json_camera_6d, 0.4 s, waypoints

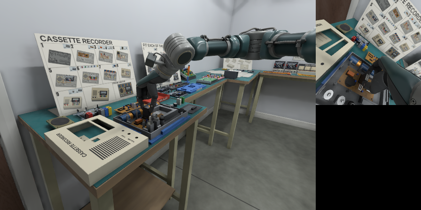R -40 8 546, -3 94 33, -80 -23 56, 11, tips 15 28 124, 16 64 125, 6 44 65, -10 41 58, -21 41 52. Base. Camera 253, 3 -94 -34
{"arm": {"position": [-0.040, 0.008, 0.546], "rotation": [-0.605, 0.245, -0.758, -0.796, -0.226, 0.562], "gripper": 0.011, "thumb": [0.015, 0.028, 0.124], "index": [0.016, 0.064, 0.125], "middle": [0.006, 0.044, 0.065], "ring": [-0.010, 0.041, 0.058], "little": [-0.021, 0.041, 0.052]}, "base": [0.000, 0.000, 0.000]}

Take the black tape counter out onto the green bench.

{"arm": {"position": [-0.036, -0.027, 0.544], "rotation": [-0.605, 0.245, -0.758, -0.796, -0.226, 0.562], "gripper": 0.000, "thumb": [0.016, 0.039, 0.122], "index": [0.017, 0.052, 0.122], "middle": [0.006, 0.045, 0.063], "ring": [-0.010, 0.042, 0.056], "little": [-0.021, 0.042, 0.051]}, "base": [0.000, 0.000, 0.000]}
